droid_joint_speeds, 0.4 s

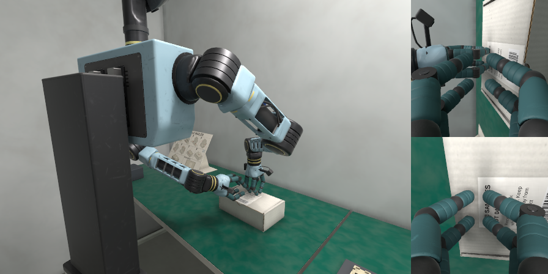R joints 50 26 -73 69 53 -72 -123, 522 -159 912, 9 -2 -100, -97 23 -9, 9, tips 19 -14 131, 19 12 130, -19 12 130, -19 -14 131. L joints 28 7 -94 83 134 58 -81, 408 -138 964, 84 -42 -35, -35 9 -93, 14, tips 19 15 131, 19 -15 131, -19 -15 131, -19 15 131. Torso joints 893. Base. Camera -341 -485 1337, 81 56 -19, 57 -82 -2

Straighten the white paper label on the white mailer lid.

[0.00, 0.00, 0.00, 0.00, 0.00, 0.00, 0.00, 0.81, 0.000, 0.000, 0.000, 0.000, 0.006, 0.003, 0.000, 0.006, 0.002, 0.000, 0.000, 0.000, 0.03, 0.22, 0.02, 0.31, 0.06, 0.04, -0.09, 0.88, 0.000, 0.000, 0.000, 0.000, 0.000, 0.000, 0.000, 0.000, 0.000, 0.000, 0.000, 0.000, 0.000, 0.000, 0.000, 0.000]
